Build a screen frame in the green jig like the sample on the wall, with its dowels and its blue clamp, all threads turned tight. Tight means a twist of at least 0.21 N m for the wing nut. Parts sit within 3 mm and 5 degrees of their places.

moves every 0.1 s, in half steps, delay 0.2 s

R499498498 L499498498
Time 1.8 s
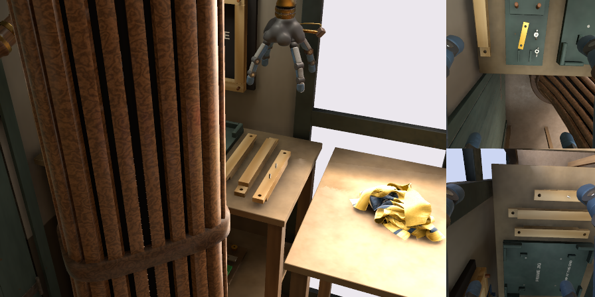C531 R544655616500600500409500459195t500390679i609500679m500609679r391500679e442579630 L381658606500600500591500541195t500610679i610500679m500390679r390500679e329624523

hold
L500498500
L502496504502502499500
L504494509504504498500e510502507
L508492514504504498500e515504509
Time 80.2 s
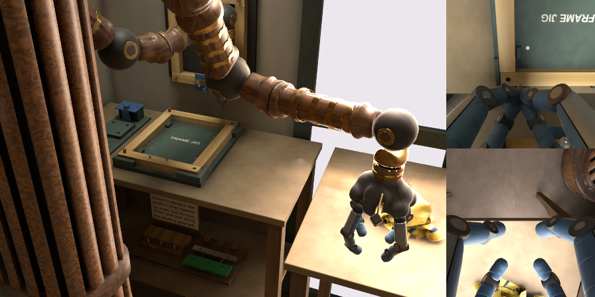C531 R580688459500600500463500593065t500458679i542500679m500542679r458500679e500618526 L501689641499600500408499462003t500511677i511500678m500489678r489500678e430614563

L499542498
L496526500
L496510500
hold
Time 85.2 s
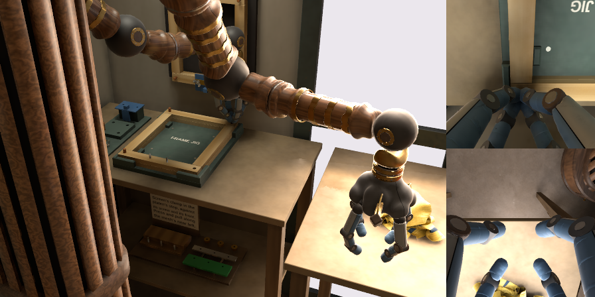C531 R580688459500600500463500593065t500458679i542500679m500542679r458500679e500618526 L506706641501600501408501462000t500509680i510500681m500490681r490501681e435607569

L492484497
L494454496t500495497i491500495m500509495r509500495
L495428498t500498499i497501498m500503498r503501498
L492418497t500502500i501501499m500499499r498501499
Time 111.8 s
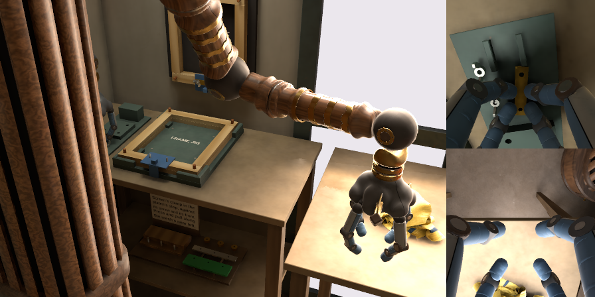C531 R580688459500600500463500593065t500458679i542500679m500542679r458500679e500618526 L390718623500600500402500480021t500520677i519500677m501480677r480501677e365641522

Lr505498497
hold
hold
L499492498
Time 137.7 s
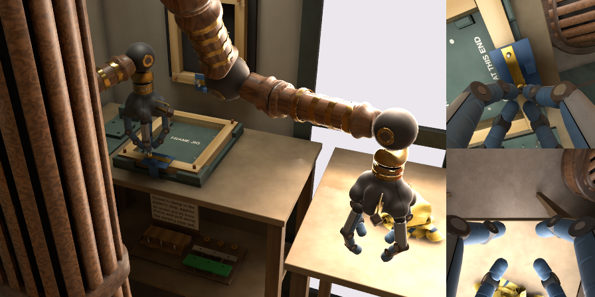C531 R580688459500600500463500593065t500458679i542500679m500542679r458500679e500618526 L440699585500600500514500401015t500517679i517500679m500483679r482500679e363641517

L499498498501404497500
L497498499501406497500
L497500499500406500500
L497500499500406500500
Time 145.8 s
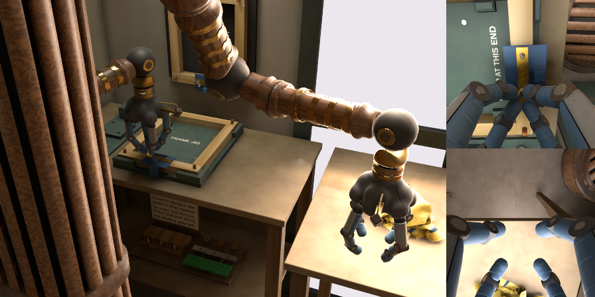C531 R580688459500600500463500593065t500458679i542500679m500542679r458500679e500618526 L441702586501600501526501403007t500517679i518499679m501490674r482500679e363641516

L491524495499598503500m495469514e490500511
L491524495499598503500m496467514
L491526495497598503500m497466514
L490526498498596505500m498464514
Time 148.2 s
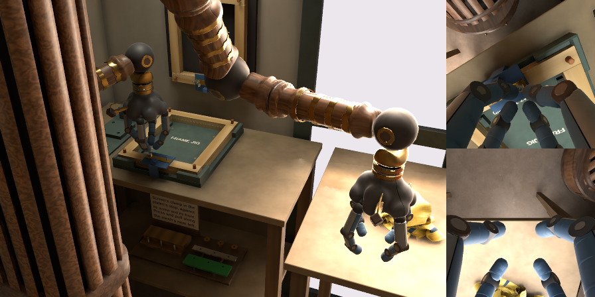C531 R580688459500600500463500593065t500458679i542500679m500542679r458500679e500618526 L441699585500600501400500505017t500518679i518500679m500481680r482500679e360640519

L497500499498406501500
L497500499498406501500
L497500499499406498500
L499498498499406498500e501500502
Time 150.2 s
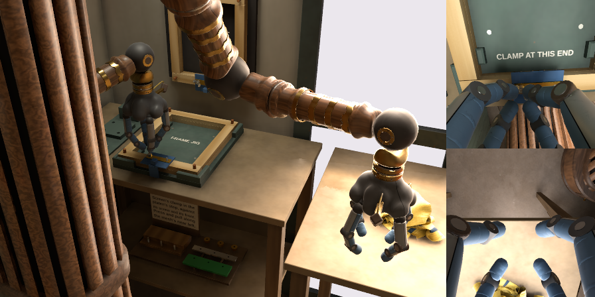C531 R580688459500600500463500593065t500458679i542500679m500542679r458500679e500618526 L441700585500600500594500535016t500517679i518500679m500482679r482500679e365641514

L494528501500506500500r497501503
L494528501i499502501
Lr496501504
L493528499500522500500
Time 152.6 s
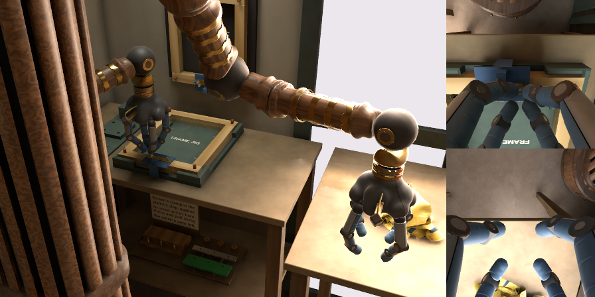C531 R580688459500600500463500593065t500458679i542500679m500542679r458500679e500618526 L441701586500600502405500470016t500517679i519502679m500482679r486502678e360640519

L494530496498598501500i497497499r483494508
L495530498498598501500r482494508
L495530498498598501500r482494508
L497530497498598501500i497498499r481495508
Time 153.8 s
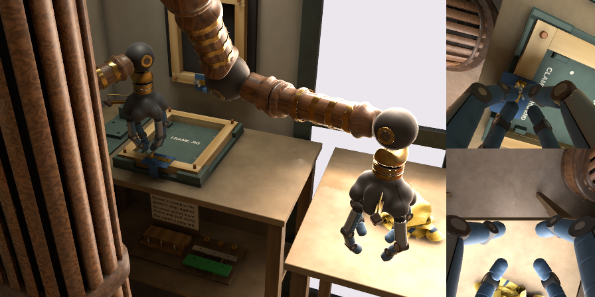C531 R580688459500600500463500593065t500458679i542500679m500542679r458500679e500618526 L441699585500600501418500558016t500517679i517499679m500482679r471497684e358640521

L500500500499406498500
L497500499498406501500
L497500499498406501500
L497500499500406500500
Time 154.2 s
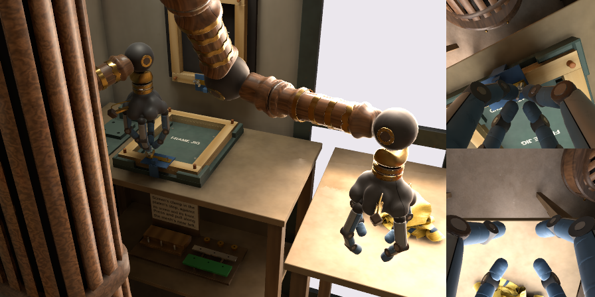C531 R580688459500600500463500593065t500458679i542500679m500542679r458500679e500618526 L441699585501600501400501497016t500518679i518500679m500482679r482500679e360640519

L497500499500406500500
L497500499499404498500
L499500498499404498500
L497500499500406500500
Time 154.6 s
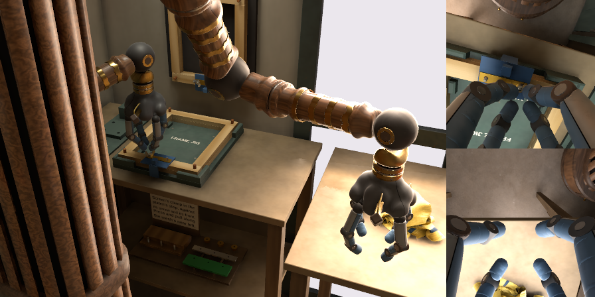C531 R580688459500600500463500593065t500458679i542500679m500542679r458500679e500618526 L440699585499600500427500432016t500518679i518500679m500482679r482500679e361640518

L497500499500406500500
L499500498500406500500
L498500501500406500500
L498500501499406498500e501500502
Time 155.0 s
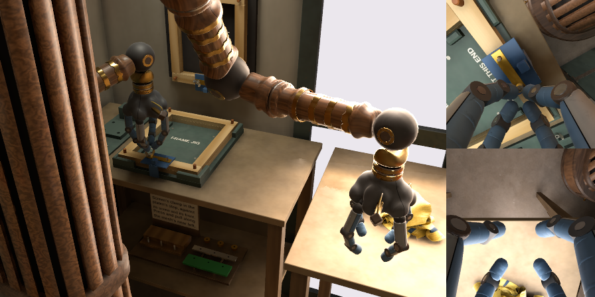C531 R580688459500600500463500593065t500458679i542500679m500542679r458500679e500618526 L440699585500600500500500400016t500518679i518500679m500482679r482500679e363641517

L497500499499406498500
L497500499500406500500
L497498499500404500500
L499498498500404500500
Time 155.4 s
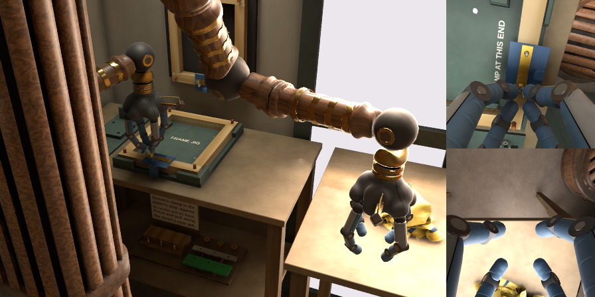C531 R580688459500600500463500593065t500458679i542500679m500542679r458500679e500618526 L441699585500600499559499419016t500518679i518500679m500482679r482500679e363641516

L497500499500406500500
L497500499500406500500
L497500499500406500500
L497502499502412499500
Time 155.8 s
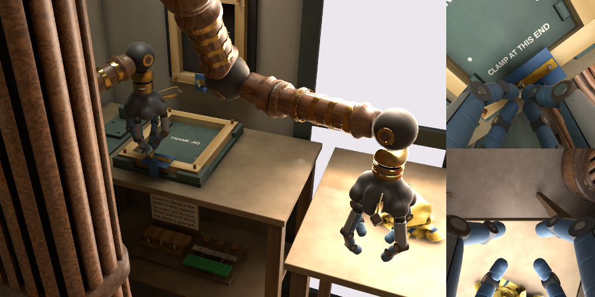C531 R580688459500600500463500593065t500458679i542500679m500542679r458500679e500618526 L441699585500600499598500479016t500518679i518500679m500482679r482500679e364641515

L497520499502456499500
L497538499500512500500
L499532498500556500500
L497524497500582500500t500502501
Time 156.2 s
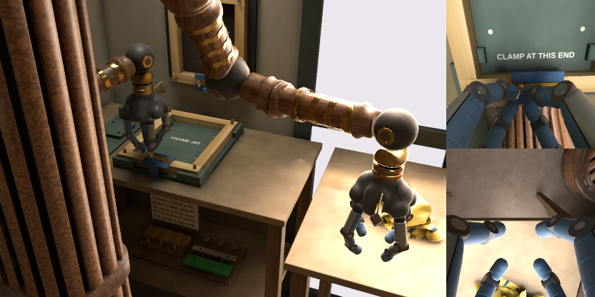C531 R580688459500600500463500593065t500458679i542500679m500542679r458500679e500618526 L440701585500600500594500535016t500518679i518500679m500482679r482500679e365641514

L497524497498594501500m501502500
L497524497498598501500
L494524496500598500500t500503502
L494524496500598500500m502503501e488500508
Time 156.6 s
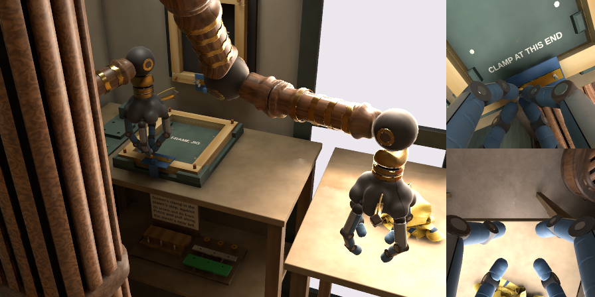C531 R580688459500600500463500593065t500458679i542500679m500542679r458500679e500618526 L441702585501600500598499482016t500516678i518500679m499481678r482500679e365640515

L494524496501598502500t500503503m503503501
L494524496501598502500t500504503
L494524496499596503500
L494524496499596503500m504502500
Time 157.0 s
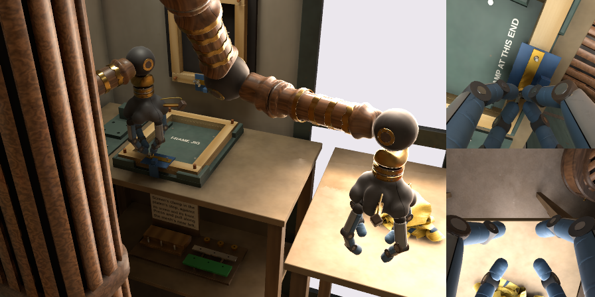C531 R580688459500600500463500593065t500458679i542500679m500542679r458500679e500618526 L441702585501600501561500421015t500517678i518500679m498482679r482500679e363640516

L494524496498598501500m504502500
L492524497500598500500
L493524499501596502500t500504503m504502500
L493524499501596502500
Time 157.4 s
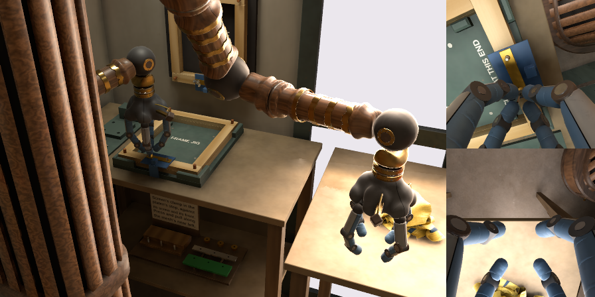C531 R580688459500600500463500593065t500458679i542500679m500542679r458500679e500618526 L441702585500600500493500400015t500517678i518500679m499482679r482500679e363640517

L495524498501596502500
L495524498500596500500
L495524498500598500500e484500507
L495524498502598499500
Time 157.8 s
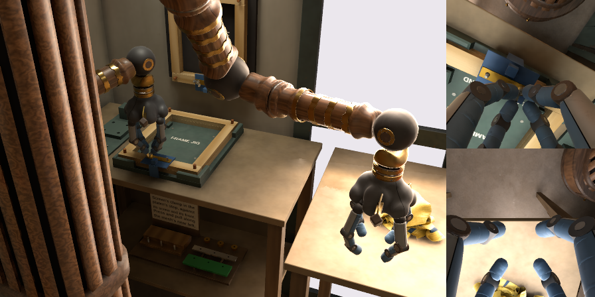C531 R580688459500600500463500593065t500458679i542500679m500542679r458500679e500618526 L441701585500600500429500430015t500517679i518500679m501482679r482500679e362640518

L495524498502598499500t500505503m501502499
L495524498500596500500
L495524498500596500500m499502499
L495524498500598500500
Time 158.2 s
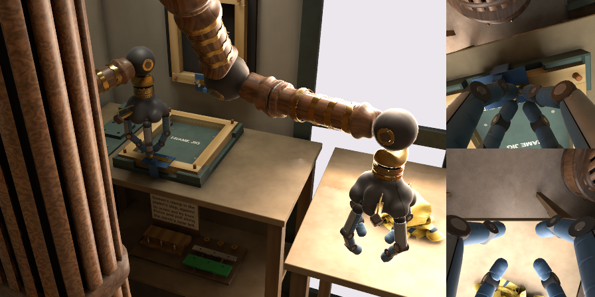C531 R580688459500600500463500593065t500458679i542500679m500542679r458500679e500618526 L441702585500600501400500495015t500517679i518500679m502482679r482500679e360640520

L495524498500598500500
L496524500499596498500m498502500
L494524501499596498500t500506503
L496510500499562498500m497502499e484498509
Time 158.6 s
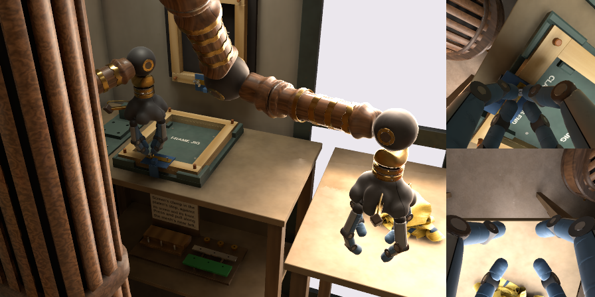C531 R580688459500600500463500593065t500458679i542500679m500542679r458500679e500618526 L441702585500600501422499563015t500517679i518500679m502482679r482500679e359640521

L496488500499508498500
L496478500500484500500m498502499
L496484500500488500500t500499500m499500500
Lt500496498m500499501
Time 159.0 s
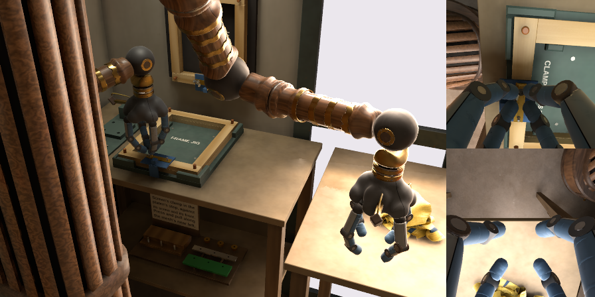C531 R580688459500600500463500593065t500458679i542500679m500542679r458500679e500618526 L441701585501600500454500589018t500521681i518500679m500483678r482500679e357640523

hold
Lt500497498
L499500498
hold
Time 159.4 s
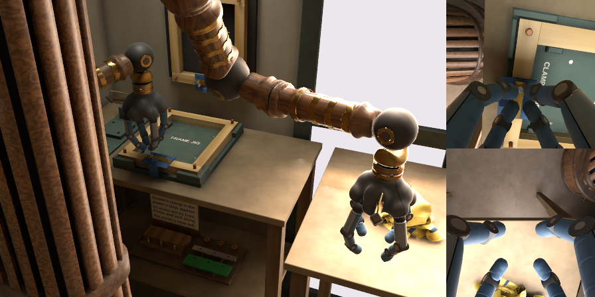C531 R580687459500600500463500593065t500458679i542500679m500542679r458500679e500618526 L440699585501600500449500586017t500519680i518500679m499483679r482500679e357640522

L499500498
L499500498
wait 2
L497500499500460500500
L497500499500420500500
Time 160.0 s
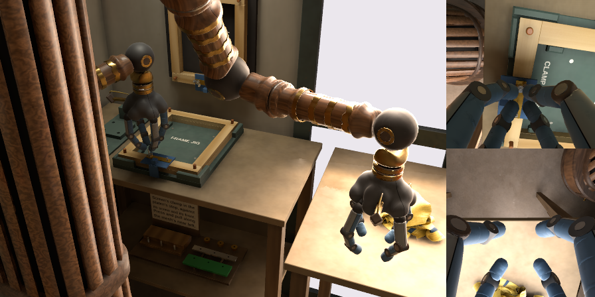C531 R580688459500600500463500593065t500458679i542500679m500542679r458500679e500618526 L441699585500600500449500586016t500518679i518500679m499482679r482500679e357640523

L499500498500406500500
L499500498500406500500
L497500499500404500500
L497500499499404498500
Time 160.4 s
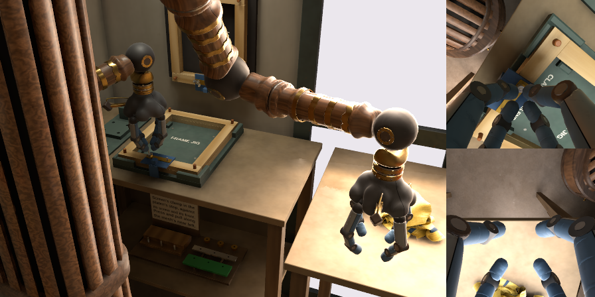C531 R580688459500600500463500593065t500458679i542500679m500542679r458500679e500618526 L441699585500600501411500545016t500518679i518500679m499482679r482500679e359640521

L498500501499406498500
L497500499500406500500
L497500499500406500500
L497498499500406500500
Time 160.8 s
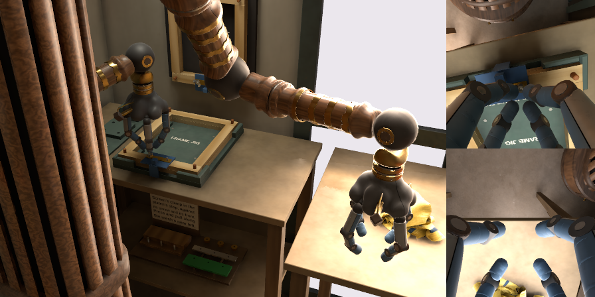C531 R580688459500600500463500593065t500458679i542500679m500542679r458500679e500618526 L441699585500600501403500474016t500518679i518500679m499482679r482500679e360640519

L497498499500406500500
L497500499499406498500
L498500501499404498500
L497500499500404500500
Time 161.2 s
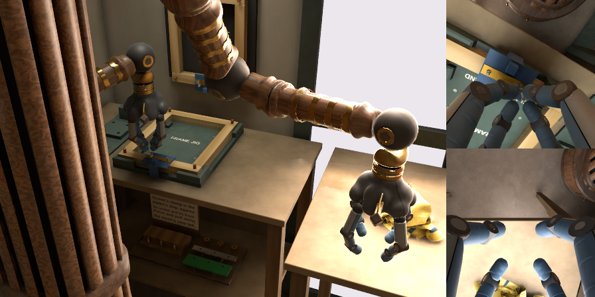C531 R580688459500600500463500593065t500458679i542500679m500542679r458500679e500618526 L441699585500600501445500417016t500518679i518500679m499482679r482500679e362641518

L497500499500406500500e503500503
L499498498499406498500
L499498498499406498500
L498498501500406500500
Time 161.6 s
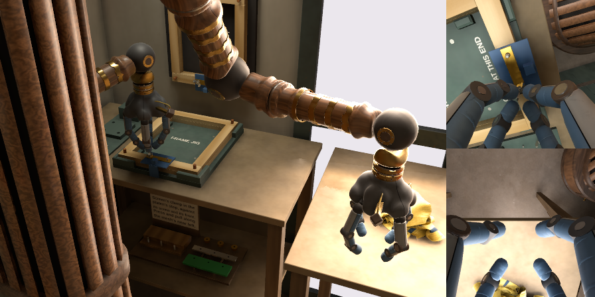C531 R580688459500600500463500593065t500458679i542500679m500542679r458500679e500618526 L441699585500600500514500401016t500518679i518500679m499482679r482500679e362641517

L497500499500406500500
L497500499500406500500
L497500499500406500500
L498498501500404500500
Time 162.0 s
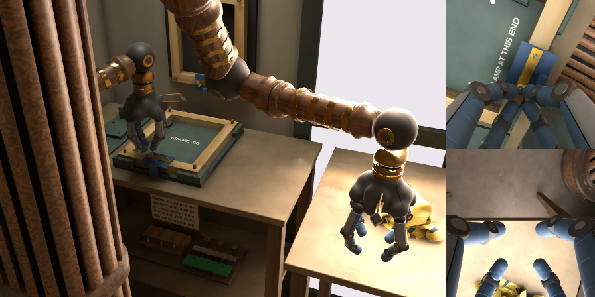C531 R580688459500600500463500593065t500458679i542500679m500542679r458500679e500618526 L441699585500600500576500435016t500518679i518500679m499482679r482500679e363641516

L497498499499404498500
L497500499501406497500
L497500499500408500500
L497516499500446500500
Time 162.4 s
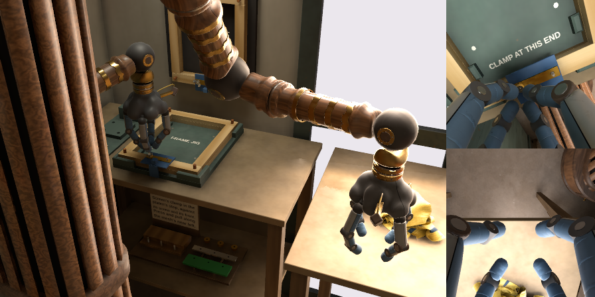C531 R580688459500600500463500593065t500458679i542500679m500542679r458500679e500618526 L441699585501600499600499503016t500518679i518500679m499482679r482500679e364641515

L497538499500500500500
L497534497500550500500
L497526497500582500500
L497526497500596500500
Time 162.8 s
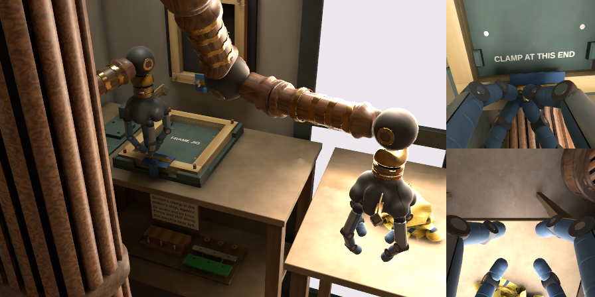C531 R580688459500600500463500593065t500458679i542500679m500542679r458500679e500618526 L441702585501600500596499527016t500518679i518498678m499482679r482500678e365641514

L495524498501598502500i500504502e489502509
L495524498501598502500
L496524500498600501500i500505502
L495524498498600501500r501499502
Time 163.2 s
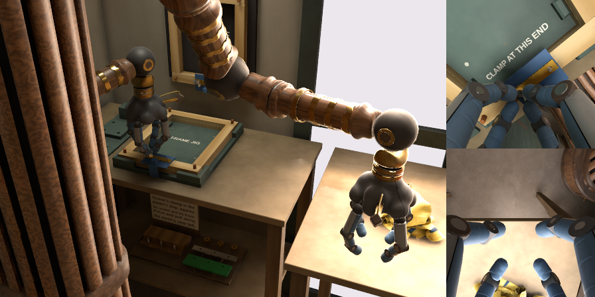C531 R580688459500600500463500593065t500458679i542500679m500542679r458500679e500618526 L441702585500600500591500458016t500518679i517497678m499482679r482501678e364641515

L497524497500600500500
L497526497500598500500i502505502r502498501
L497526497500598500500r502498501
L497526497500600500500
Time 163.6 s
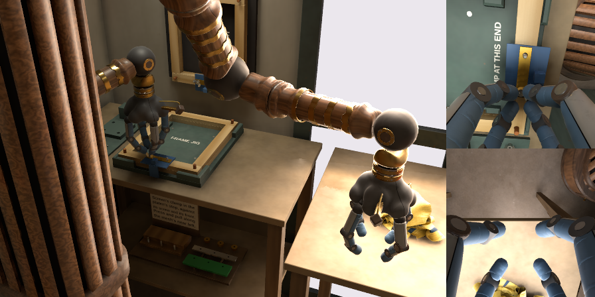C531 R580688459500600500463500593065t500458679i542500679m500542679r458500679e500618526 L441702585500600500538500408016t500518679i517499678m499482679r481501679e363641517

L497526497500600500500i502504502r502497501
L496526495500600500500
L496526495500598500500r503496501
L496526495498598501500i502502502
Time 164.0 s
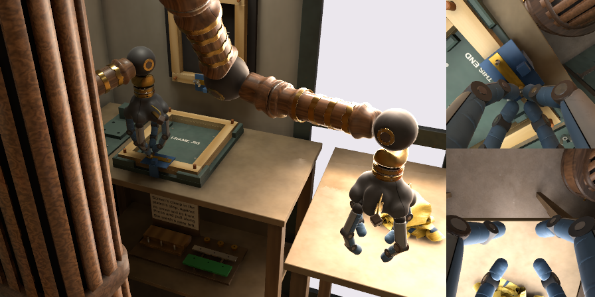C531 R580688459500600500463500593065t500458679i542500679m500542679r458500679e500618526 L441702585500600501466501406016t500518679i517502679m499482679r481502679e362641518

L496526495498600501500i502501502e487498510
L494526496500600500500r502496500
L494526496500600500500i502500502r502495500
L494526496498598501500i502499502
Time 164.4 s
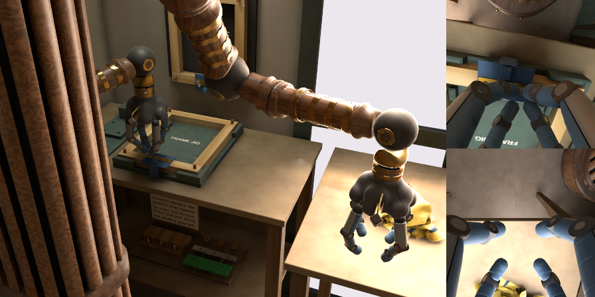C531 R580688459500600500463500593065t500458679i542500679m500542679r458500679e500618526 L441701585500600501411501454016t500518679i518502679m499482679r482502679e361640519

L495526498500594500500
L495526498500562500500i502499502r501494500
L495526498501524502500
hold
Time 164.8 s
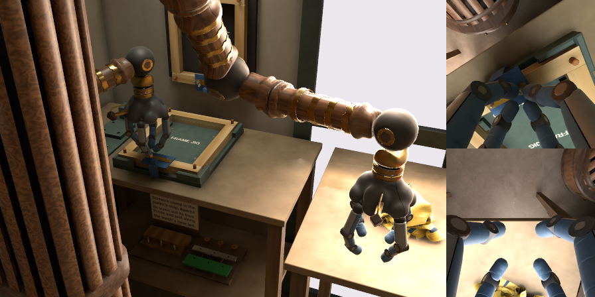C531 R580688459500600500463500593065t500458679i542500679m500542679r458500679e500618526 L441701585501600501402501521016t500518679i518501679m499482679r483502679e359640520

L495526498500502500500i502500502r501493500
hold
L495526498500504500500r501493499
L497526497500516500500r501493499
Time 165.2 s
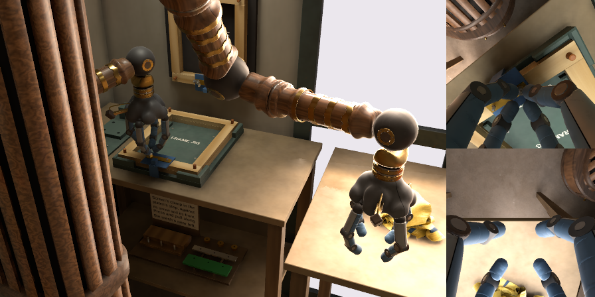C531 R580688459500600500463500593065t500458679i542500679m500542679r458500679e500618526 L441702585501600501403500525016t500518679i518500679m499482679r483501679e359640521

L497526497500530500500i502500502
L497526499500540500500r501493500
L496524502502542499500
L495520504502542499500i505500504r500503500
